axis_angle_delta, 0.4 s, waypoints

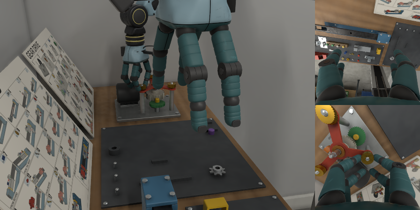R 405 -453 956, 0 0 -100, 74 67 0, 23, tips 18 -19 131, 19 20 131, -19 12 129, -19 -11 128. L 489 163 1156, 0 0 -100, 0 -100 0, 112, tips 19 66 131, 19 -66 131, -19 -66 131, -19 66 131. Base. Camera 627 473 1286, -28 -88 -39, -95 31 -2

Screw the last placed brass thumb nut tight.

right position: -1.8 -0.4 0.0; rotation: 0.00 0.00 -1.00 58.8; gripper: 0.8; thumb: 0.0 0.6 -0.2; index: -0.1 -1.0 -0.4; middle: 0.0 -0.1 0.0; ring: 0.0 0.0 0.0
left position: 0.0 0.0 0.0
base: 0.0 0.0 0.0
